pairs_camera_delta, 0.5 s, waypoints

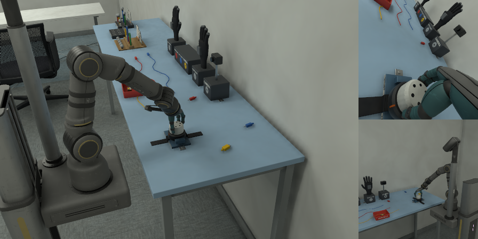R -11 31 1374, 4 86 51, 43 -48 77, 49, tips 11 8 105, 19 70 105, 3 69 105. Base. Camera 795, -4 -85 -52

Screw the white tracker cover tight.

position x=-1 y=+0 z=+0 rotation rx=+0.8 ry=+19.9 rz=+12.1 grip=-15 thumb thumb_x=+7 thumb_y=+43 thumb_z=-15 index index_x=-2 index_y=-28 index_z=-7 middle middle_x=+1 middle_y=-18 middle_z=-4 | base forward=+0 left=+0 turn_left=+0.0
